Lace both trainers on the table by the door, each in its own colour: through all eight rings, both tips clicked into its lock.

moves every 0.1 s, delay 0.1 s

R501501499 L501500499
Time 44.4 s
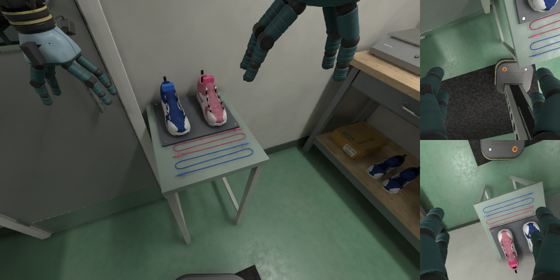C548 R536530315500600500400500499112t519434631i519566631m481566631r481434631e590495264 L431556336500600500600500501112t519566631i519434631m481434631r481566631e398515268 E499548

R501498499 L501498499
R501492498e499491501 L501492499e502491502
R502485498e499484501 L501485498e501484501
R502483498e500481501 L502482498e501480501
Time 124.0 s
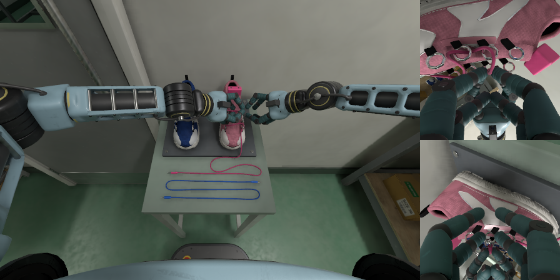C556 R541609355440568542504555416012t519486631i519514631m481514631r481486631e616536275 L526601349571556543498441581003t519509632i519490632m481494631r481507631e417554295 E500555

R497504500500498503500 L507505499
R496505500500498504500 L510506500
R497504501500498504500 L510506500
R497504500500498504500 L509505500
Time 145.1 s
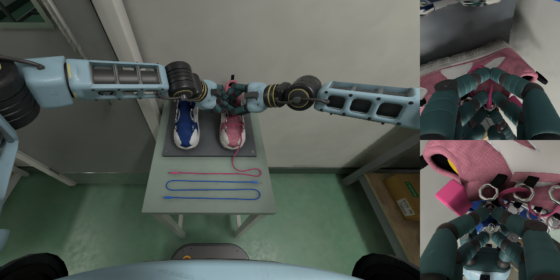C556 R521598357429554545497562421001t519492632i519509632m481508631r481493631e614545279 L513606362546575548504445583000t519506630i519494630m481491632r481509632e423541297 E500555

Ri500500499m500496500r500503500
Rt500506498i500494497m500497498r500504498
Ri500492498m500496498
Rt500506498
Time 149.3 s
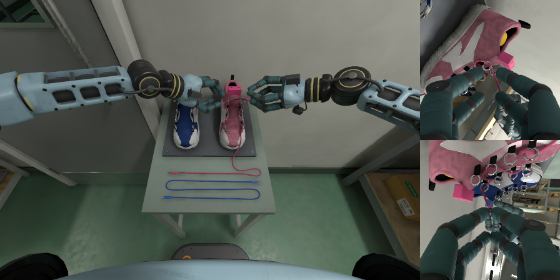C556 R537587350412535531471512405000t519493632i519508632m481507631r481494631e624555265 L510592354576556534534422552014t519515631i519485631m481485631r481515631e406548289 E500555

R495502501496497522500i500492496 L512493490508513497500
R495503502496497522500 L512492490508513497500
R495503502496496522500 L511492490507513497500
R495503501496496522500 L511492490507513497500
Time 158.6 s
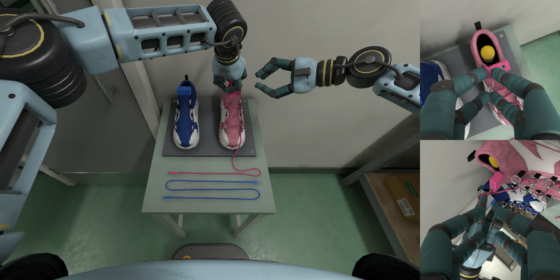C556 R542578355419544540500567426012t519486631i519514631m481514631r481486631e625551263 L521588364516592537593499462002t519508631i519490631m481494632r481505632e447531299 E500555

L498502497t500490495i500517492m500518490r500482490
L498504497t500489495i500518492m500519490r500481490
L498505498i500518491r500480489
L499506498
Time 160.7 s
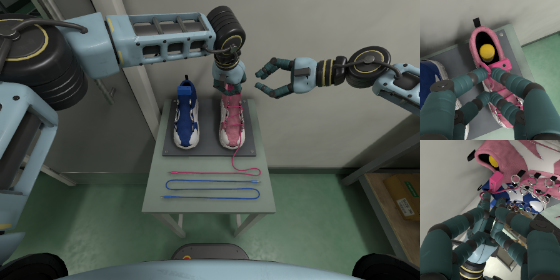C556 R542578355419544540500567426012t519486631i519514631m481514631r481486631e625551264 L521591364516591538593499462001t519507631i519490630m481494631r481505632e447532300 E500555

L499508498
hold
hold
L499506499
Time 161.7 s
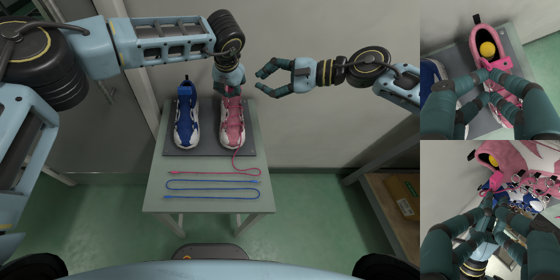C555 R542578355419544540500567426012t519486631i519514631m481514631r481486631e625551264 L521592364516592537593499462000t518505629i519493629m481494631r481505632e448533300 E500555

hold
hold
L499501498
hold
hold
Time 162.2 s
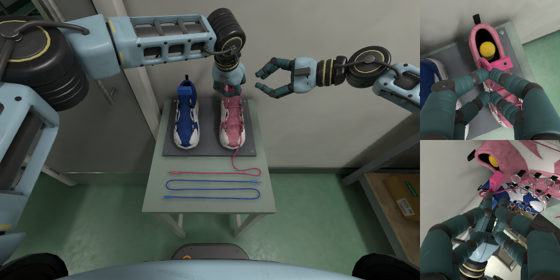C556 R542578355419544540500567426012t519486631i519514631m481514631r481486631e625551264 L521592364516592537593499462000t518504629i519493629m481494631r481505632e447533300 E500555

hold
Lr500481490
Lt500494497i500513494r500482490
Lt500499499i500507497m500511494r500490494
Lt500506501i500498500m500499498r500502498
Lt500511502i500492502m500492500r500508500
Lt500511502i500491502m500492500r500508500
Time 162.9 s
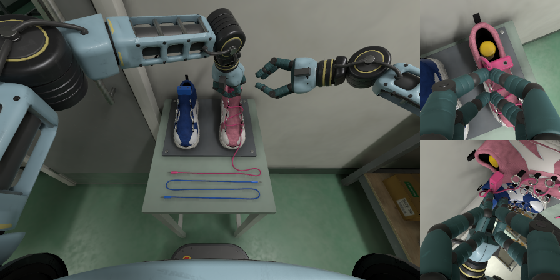C556 R542578355419544540500567426012t519486631i519514631m481514631r481486631e625551263 L521592363516592537593499462001t518509630i519491629m481492631r481508631e447533299 E500555

hold
Lt500502500m500497500r500503500
Lt500499500i500500501
Li500501500
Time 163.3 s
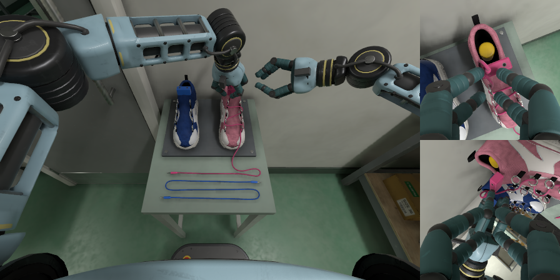C556 R542578355419544540500567426012t519486631i519514631m481514631r481486631e624551263 L521592363516592536593499462014t518515631i519485631m481486631r481514631e447533299 E500555

Lt500498500i500502500
Lm500501500r500499500
hold
Li500501500
hold
L498499498
L499494500
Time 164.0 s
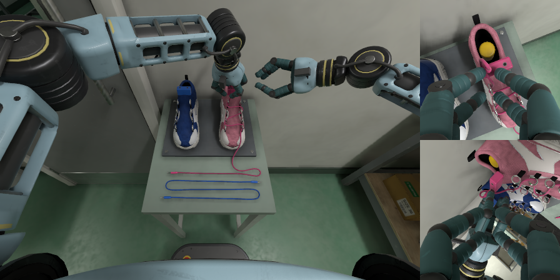C556 R542578355419544540500567426012t519486631i519514631m481514631r481486631e625551263 L521592363516592536593499462010t518513631i519487631m481487631r481513631e447533299 E500555

L500491500
L500492500
hold
hold
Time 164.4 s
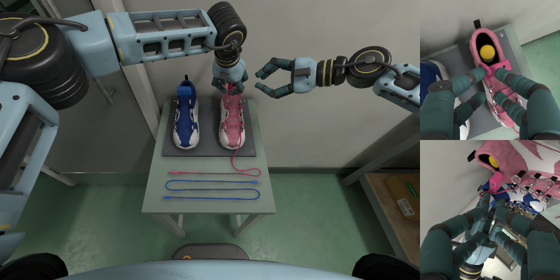C556 R542578355419544540500567426012t519486631i519514631m481514631r481486631e625551263 L521590364516592536593499462010t518513631i519487631m481487631r481513631e448532299 E500555

L498500497
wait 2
Lt500498500i500503500m500502500r500498500
Lt500495500i500505500m500505500r500495500
Li500505500
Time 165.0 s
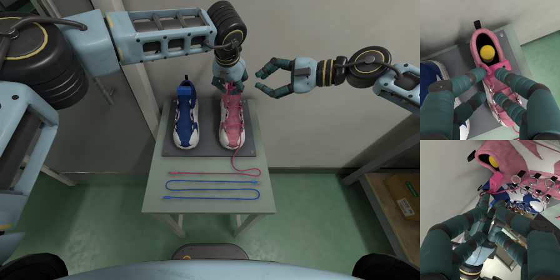C556 R542578355419544540500567426012t519486631i519514631m481514631r481486631e625551263 L521589364516592536593499462008t518512631i519488631m481488631r481512631e448532299 E500555

Lt500495500i500501500m500505500r500495500
Lt500499500m500505500r500495500
Lt501500500m500505500r500495500
Lm500505500r500495500
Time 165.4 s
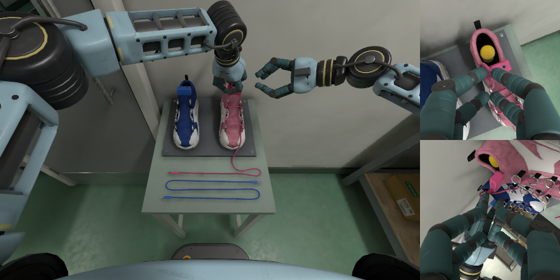C556 R542578355419544540500567426012t519486631i519514631m481514631r481486631e625551263 L521589364516592537593499462004t518509631i519489632m481493631r481507631e448532299 E500555

Lm500506499r500494499
Lt500497499i500505498m500505498r500495498
Lt500492496i500513494m500513493r500487493
Lt500487494i500520490m500520488r500480488
Lt500486493i500522488m500523486r500477486
Li500522489m500522487
L499502497r500478487
L499504497
L499507497
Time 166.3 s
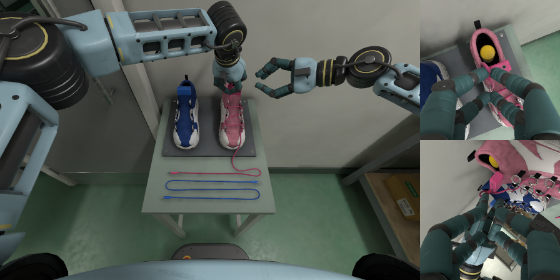C556 R542578355419544540500567426012t519486631i519514631m481514631r481486631e625551263 L521590364516592537593499462000t519507630i519491631m481495631r481505632e448532299 E500555

L499509498
L498511498
L498513498
R499501500 L498514499
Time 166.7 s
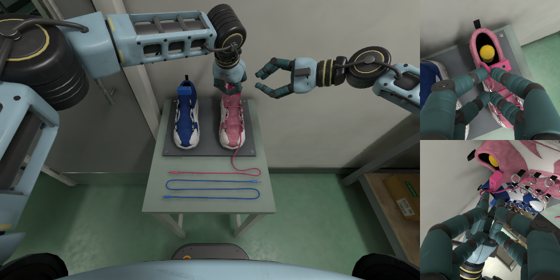C555 R542578355419544540500567426012t519486631i519514631m481514631r481486631e625551264 L521591365516591537593499462000t519507630i519491631m481495631r481505632e448533300 E500555

L499511499
hold
hold
L499504499
L499499499
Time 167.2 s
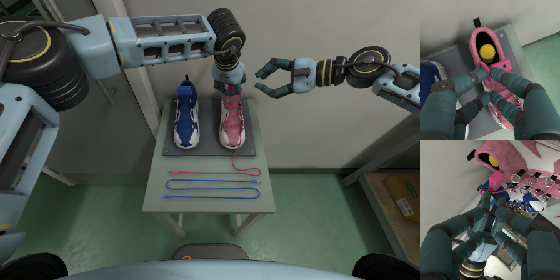C555 R542578355419544540500567426012t519486631i519514631m481514631r481486631e625551264 L521591365516591538593499462000t519507630i519490631m481495631r481505632e448533300 E500555

L499497499
L499497499
L499497498
hold
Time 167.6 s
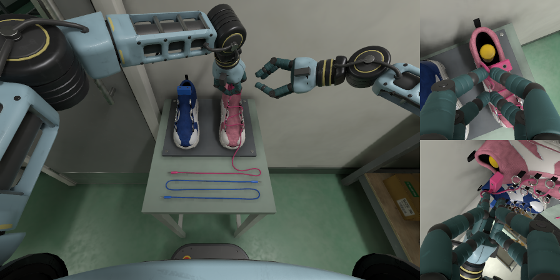C556 R542578355419544539500567426012t519486631i519514631m481514631r481486631e625551263 L521591364516592537593499462000t519507630i519491631m481495631r481505632e448532299 E500555

hold
hold
hold
hold
L499497498
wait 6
L499497498
hold
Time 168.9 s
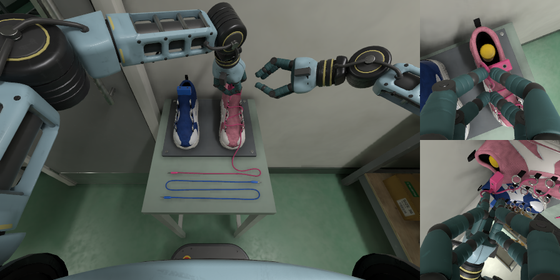C556 R542578355419544540500567426012t519486631i519514631m481514631r481486631e625551263 L521590364515592536593499462000t519507630i519491631m481495631r481505632e448532299 E500555

hold
hold
hold
hold
hold
L499496498
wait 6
L499496498
hold
hold
hold
hold
hold
L498500497500500500500
hold
hold
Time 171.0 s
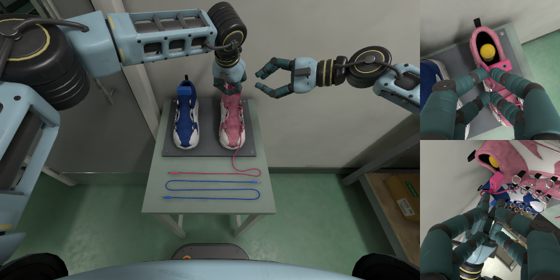C556 R542578355419544540500567426012t519486631i519514631m481514631r481486631e625551263 L521590364515592535593499462000t519507630i519491631m481495631r481505632e448532299 E500555

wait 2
Lt500490495i500519490m500518489r500482489
Lt500497498i500509495m500506495r500493495
Lt500504501i500499499m500495499r500504499
Lt500506501i500497500m500493500r500507500
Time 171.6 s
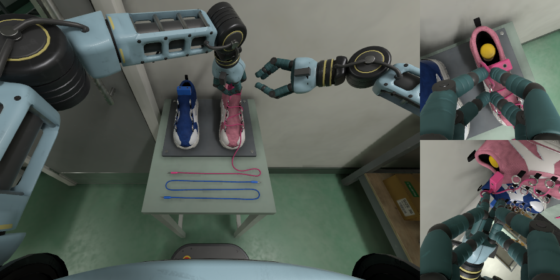C556 R542578355419544540500567426012t519486631i519514631m481514631r481486631e625551263 L521590364515592535593499462002t519508630i519490631m481493630r481506631e448532299 E500555

Lt500506501i500497500
Li500497500
Lt500501500i500499500
hold
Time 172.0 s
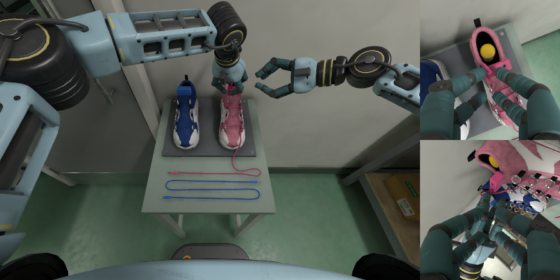C556 R542578355419544540500567426012t519486631i519514631m481514631r481486631e625551263 L521590364515592536593499462010t519513631i519487631m481488631r481512631e448532299 E500555

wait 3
L499501498501500500500
hold
L499501498501500499500
L499501498
hold
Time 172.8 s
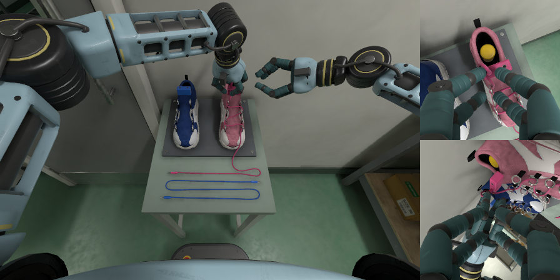C556 R542578355419544540500567426012t519486631i519514631m481514631r481486631e625551263 L521590364515592536593499462010t519513631i519487631m481488631r481512631e448532299 E500555

hold
hold
Lt500495500i500505500m500505500r500495500
hold
Lt500495500i500503500m500505500r500495500
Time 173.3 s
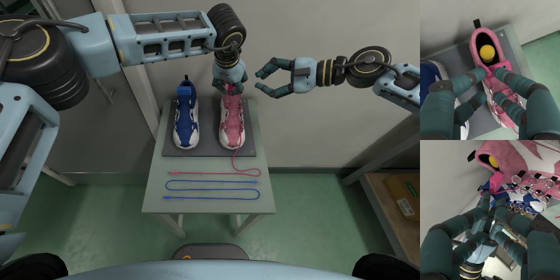C556 R542578355419544540500567426012t519486631i519514631m481514631r481486631e625551263 L521591364516592536593499462005t519510631i519489631m481490631r481510631e448532299 E500555

Lt500495500i500499500m500505500r500494500
Lt499500500m500505500r500495500
Lm500505500r500494500
Lm500506499r500493499
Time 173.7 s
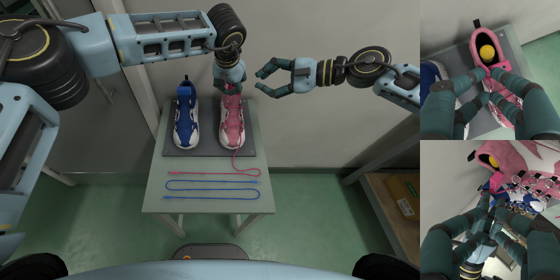C556 R542578355419544540500567426012t519486631i519514631m481514631r481486631e624551263 L521590364516592536593499462004t519508632i519488632m481493632r481507632e448532299 E500555

Lt500496499i500505498m500505497r500494497
Lt500492497i500511496m500511494r500489494
Lt500488495i500517492m500517490r500483490
Lt500490495i500515493m500516491r500484491
Li500515493m500516492
hold
Lt500490495i500516493r500484491
Lm500517491
L498498497r500483491
Lt500489495i500517492
hold
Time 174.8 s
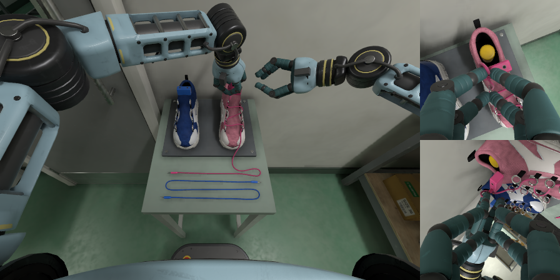C556 R542578355419544540500567426012t519486631i519514631m481514631r481486631e624551263 L521590364516592536593499462001t518507631i519490631m481494631r481505631e448532299 E500555

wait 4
Rt500496500i500504500m500504500r500496500 L499499497t500491496i500515493m500515492r500485492
L499500497t500498498i500507497m500505496r500496496
Rt500497500 L499501497t500507500i500497499m500494499r500507499
L498500497t501509500i500494500m500490500r500511500
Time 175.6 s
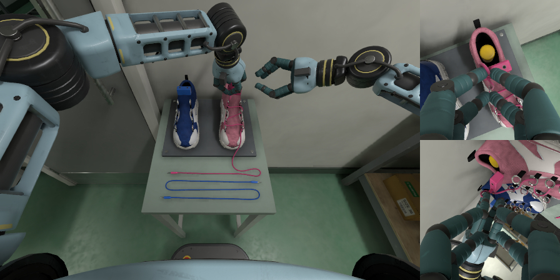C556 R542578355419544540500567426019t519482631i519517631m481517631r481483631e625551263 L521590364516592536593499462002t518508631i519490631m481494631r481506631e448532299 E500555

L498497497t501509500i500493500
L498494497m500493501
L497489495t500502500i500498500
L497484493
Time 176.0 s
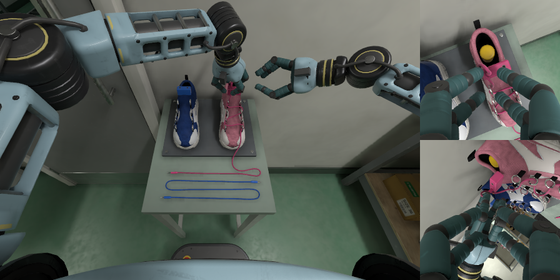C556 R542578355419544540500567426020t519482631i519518631m481518631r481482631e625551263 L521589364516592537593499462018t519517631i519483631m481484631r481516631e447531299 E500555

L495477489
R498500497500500499500 L492473485500499500500
R493502494498502497500 L486475479498496499500
R487505490496503495500 L480480475496492497500
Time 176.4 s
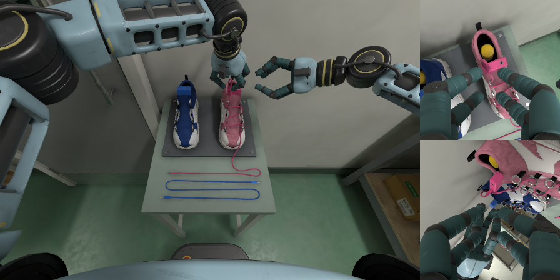C556 R542578354419544539500567426020t519482631i519518631m481518631r481482631e624551263 L519581361516592537593499463018t519517631i519483631m481484631r481516631e443527297 E500555

R480508485494504492500 L475493476493487495500
R476510481492505489500 L472505478491484494500
R474511479491506488500 L471513481490482494500
R473511479491506488500 L470516482489481494500
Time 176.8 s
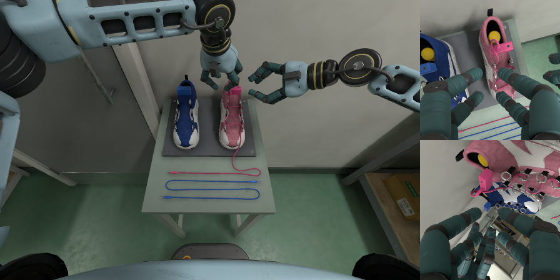C556 R535581350426555540502561421020t519482631i519518631m481518631r481482631e623547265 L511579353516593532597491478018t519517631i519483631m481484631r481516631e433525296 E500555

R473512479491506488500 L470517482489481494500
R473512479490507487500 L470517481489481493500
R473512479490507487500 L470517481489481493500
R473512479490507487500 L471517481489481493500
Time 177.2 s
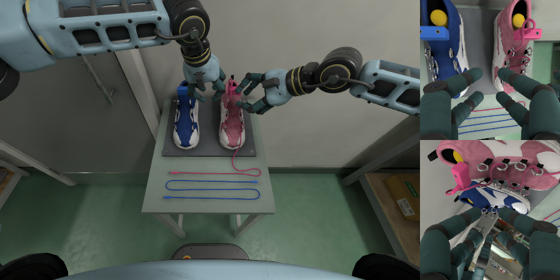C556 R527585343438569538504551414020t519482631i519518631m481518631r481482631e619541272 L501584347517596524598482502018t519517631i519483631m481484631r481516631e423528294 E500555

R473512479491506488500e471484531 L471516482489481494500
R473512479491506488500 L471516482489481494500
R473512479491506488500 L471516482490481494500e479510492
R473512479491507488500 L471517481490481494500
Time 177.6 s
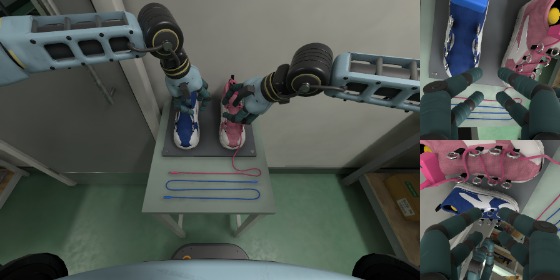C556 R518590336452581533504540409020t519482631i519518631m481518631r481482631e610535281 L492590341521597516593476528018t519517631i519483631m481484631r481516631e412531290 E500555

R473513479490507488500 L471517481490481494500
R473512479490507488500 L471517481489481493500
R473513479490506488500 L471516482489481493500
R473513479491506488500 L471516482489481494500
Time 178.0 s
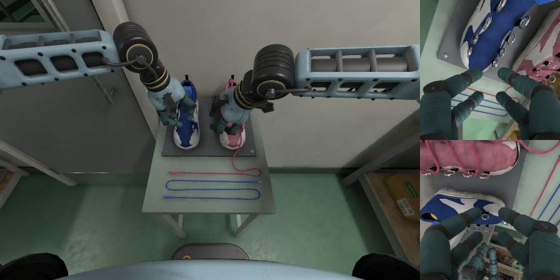C556 R509594329467591527501529404020t519482631i519518631m481518631r481482631e597531290 L482596335526596509581473551018t519517631i519483631m481484631r481516631e402535284 E500555

R474513479491506488500 L471516482490481494500
R474512479491506488500 L472517481490481494500
R474512479490506488500 L472517481490481494500
R474513480490506488500 L472517481489481494500
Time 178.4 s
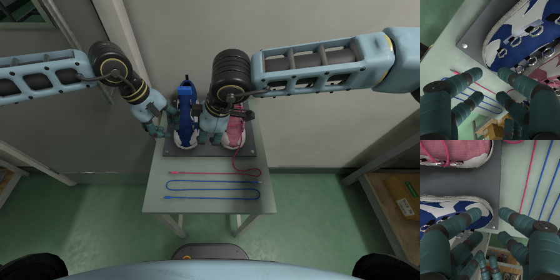C556 R500598323483597518497518402020t519482631i519518631m481518631r481482631e581529296 L472601329532595505565475572018t519517631i519483631m481484631r481516631e393539276 E500555

R474513480491506488500 L472516482489481493500
R474514480491506488500 L472516482490481493500
R474515479491506489500 L472517481490481494500
R474518480492506490500 L472517481490481494500
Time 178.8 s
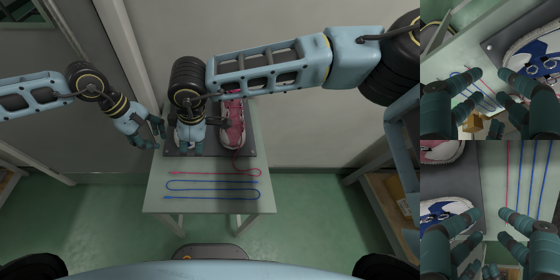C556 R491603316499600507492507401020t519482631i519518631m481518631r481482631e563531299 L462607323539592501544480588018t519517631i519483631m481484631r481516631e386544265 E500555

R477523485494504492500 L472517481489481494500
R481527490496503495500 L473516482489481494500
R484531494 L473516481490482494500
R487531496 L473516482490482494500
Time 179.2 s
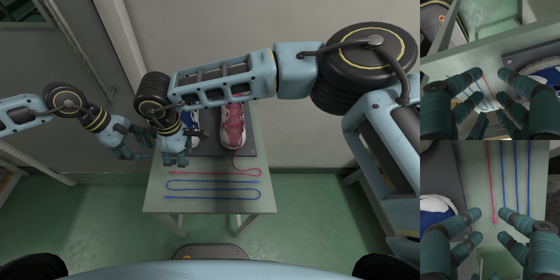C556 R484610312508600499487500401020t519482631i519518631m481518631r481482631e553535299 L454612318546589500524488596018t519517631i519483631m481484631r481516631e382547256 E500555

R490528498 L476514483491484494500
R492522498 L481512486493487496500
R496514499 L489507491496492497500
L495504495498496499500
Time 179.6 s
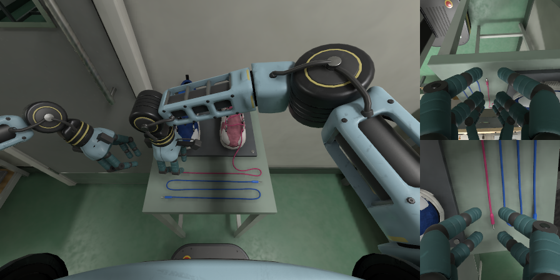C556 R479621311509600499487500401020t519482631i519518631m481518631r481482631e546542298 L444617312553585500502499600018t519517631i519483631m481484631r481516631e379550245 E500555

R501502499500500500500
hold
L501500498
hold
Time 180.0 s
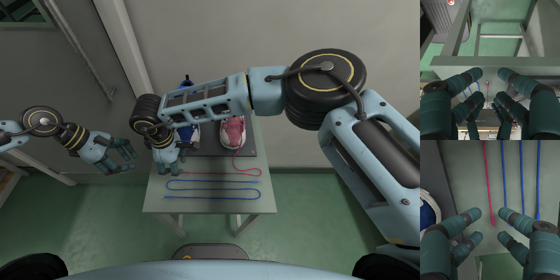C556 R479621311509600498487500401020t519482631i519518631m481518631r481482631e546542298 L443618312553585500500500600018t519517631i519483631m481484631r481516631e379550244 E500555

hold
L502499498
L503499498
hold
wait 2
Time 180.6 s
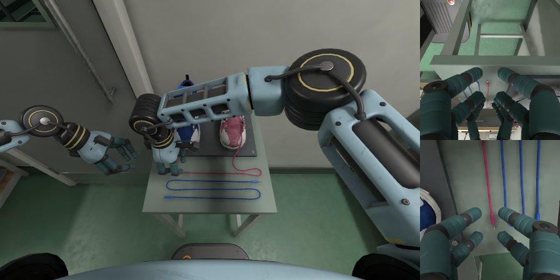C556 R479621311509600498487500401020t519482631i519518631m481518631r481482631e546542298 L444617312553585500500500600018t519517631i519483631m481484631r481516631e379550244 E500555

R502504498500498500500t500503500i500496500m500496500r500504500 L501508497500500502500
R504507497500496500500t500505500i500495500m500495500r500505500 L501516497500500504500
R506511496500493500500i500495500m500495500r500505500 L502525495500500506500
R508514497501491500500t500505500i500495500m500495500r500505500 L502530495500500508500
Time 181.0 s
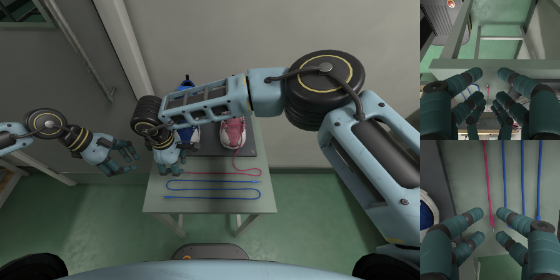C556 R479623311509600499491499400012t519486631i519514631m481514631r481486631e546543298 L444622311550587500500500600018t519517631i519483631m481484631r481516631e379550246 E500555

R507515497501491500500t500505500i500495500m500495500r500505500 L504529495500500507500
R506514497500493501500t500505500i500495500m500495500r500505500 L505525496500500505500e506501525
R504511497500496501500t500505500i500495500m500495500r500505500 L507520497e507501524
R503509498t500505500i500495500m500495500r500505500 L507516498e507500523
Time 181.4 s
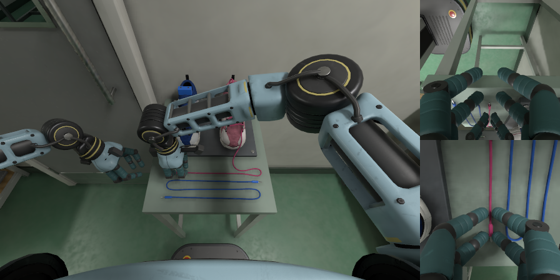C556 R481628311509600500500500400001t519492631i519509631m481509631r481491631e548545299 L445631311544590500500500600018t519517631i519483631m481484631r481516631e380551251 E500555

R502507498t500501500i500499500m500499500r500501500 L506512497
R501506498t500504498i500494497m500494497r500507497 L505509497
Rt500507497i500488495m500488495r500512495 L504506498
Rt500509496i500486493m500486493r500514493
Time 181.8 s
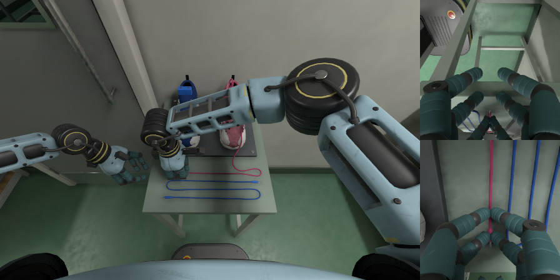C556 R481630310509600500500500400000t519494631i519506631m481506631r481494631e547546299 L447635310544590500500500600018t519517631i519483631m481484631r481516631e381551253 E500555

Rt500503499i500495498m500495498r500505498
Rt500502499
Ri500496498m500496498r500504498
Rt500502499
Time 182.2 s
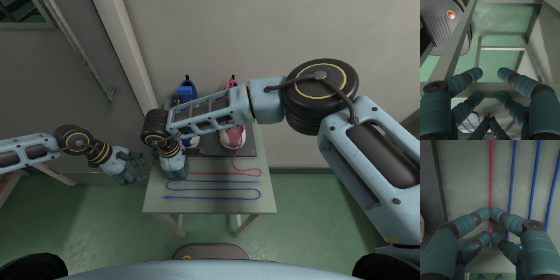C556 R481630310509600500500500400000t519494631i519506631m481506631r481494631e547546299 L447635310544590500500500600018t519517631i519483631m481484631r481516631e381551253 E500555

Ri500496498
R502502498m500496498
R503503498r500504498
R503503498
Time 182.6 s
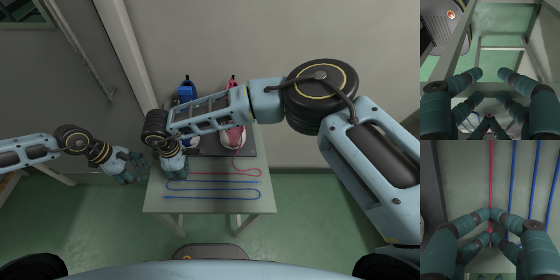C556 R481631310509600500500500400000t519494631i519507631m481506630r481494631e547546299 L447635311544590500500500600018t519517631i519483631m481484631r481516631e381551253 E500555

Rt500502499
R499502499m500497499r500503499
R494502499m500498499r500502499
R489502499
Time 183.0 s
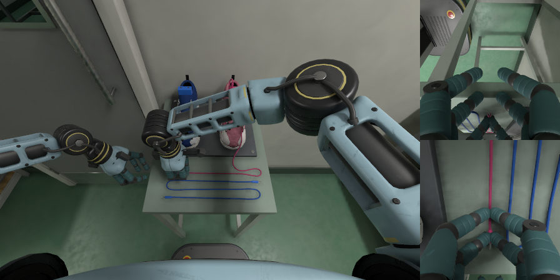C556 R481631311508600500500500400000t519494631i519507631m481505630r481495630e547547299 L447635311544590500500500600018t519517631i519483631m481484631r481516631e381551254 E500555

R485502498t500502499i500497499m500500499r500501499 L500500498
R484502498r500500499
R483502498m500501499r500499499
R483502498m500501500
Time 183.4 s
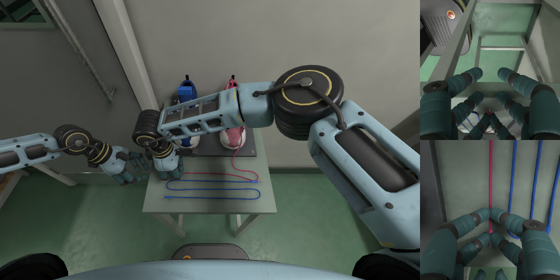C556 R476631311509600500500500400000t519494631i519507631m481506629r481495630e543548298 L447635311544590500500500600018t519517631i519483631m481484631r481516631e381551253 E500555

R483502498t500501499r500499500
R483502498
R483502498m500501500
R484502498500500502500r500499500
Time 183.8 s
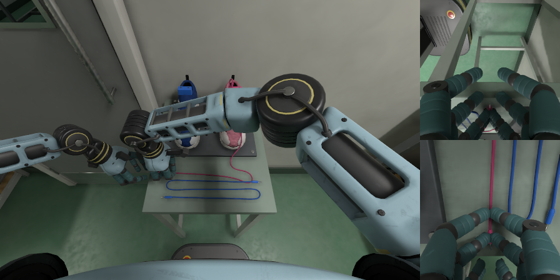C556 R470631311509600500500500400000t519493630i519507631m481506629r481494629e537550295 L447635311544590500500500600018t519517631i519483631m481484631r481516631e381551253 E500555

R485503498501500504500
R488502499501500505500m500501501
R491502499501500505500r500499501
R494501499500500504500t500502500
